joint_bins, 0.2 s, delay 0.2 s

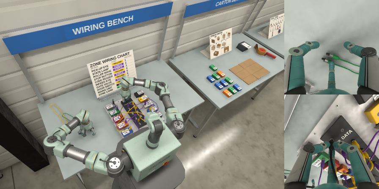R joints 85 26 -85 79 -131 111 3, 579 -147 86, 0 0 -100, -97 -23 0, 9, tips 0 -13 146, 10 6 146, -10 6 146. L joints 92 45 -107 106 -119 88 127, 477 235 30, 0 0 -100, -2 100 0, 74, tips 0 45 147, 39 -22 146, -39 -22 146. Torso joints 373. Base. Camera -242 334 1332, 49 -40 -77, -54 -84 9

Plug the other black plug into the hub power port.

126 127 128 127 127 126 129 0 128 130 127 126 127 126 131 127 126 127 123 129 121 129 128 127 133 128 128 128 128 128 128 128 128 128 128 128 128 128
